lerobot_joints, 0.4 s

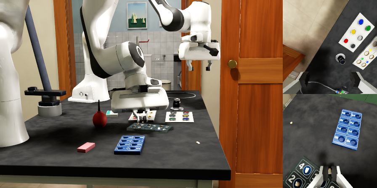R joints 18 24 14 136 -68 49 -27, 479 -184 53, 30 -56 -78, -88 -47 -1, 6. L joints -32 23 47 120 -16 44 -202, 625 215 188, 0 -10 -100, -72 -69 7, 80. Camera 797 -1232 334, -29 94 -18, 96 29 -2
{"right_j1.pos": 18.3, "right_j2.pos": 23.6, "right_j3.pos": 13.9, "right_j4.pos": 136.3, "right_j5.pos": -68.4, "right_j6.pos": 49.1, "right_j7.pos": -27.0, "right_grip.pos": 7, "left_j1.pos": -31.8, "left_j2.pos": 23.1, "left_j3.pos": 46.5, "left_j4.pos": 120.0, "left_j5.pos": -16.0, "left_j6.pos": 43.5, "left_j7.pos": -202.1, "left_grip.pos": 100}

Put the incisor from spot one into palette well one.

{"right_j1.pos": 11.9, "right_j2.pos": 15.4, "right_j3.pos": 6.9, "right_j4.pos": 147.3, "right_j5.pos": -90.3, "right_j6.pos": 37.6, "right_j7.pos": -28.1, "right_grip.pos": 5, "left_j1.pos": -31.8, "left_j2.pos": 23.1, "left_j3.pos": 46.5, "left_j4.pos": 120.0, "left_j5.pos": -16.0, "left_j6.pos": 43.5, "left_j7.pos": -202.0, "left_grip.pos": 100}
